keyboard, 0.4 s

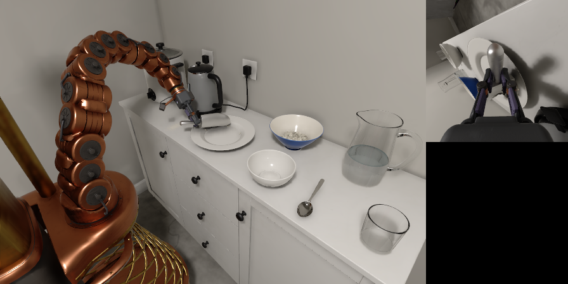R -107 511 890, 46 70 -54, -29 70 66, 17. Camera 570, -4 57 82, 100 7 0

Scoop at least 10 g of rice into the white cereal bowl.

> f4 s4 i16 e2 j4 x17
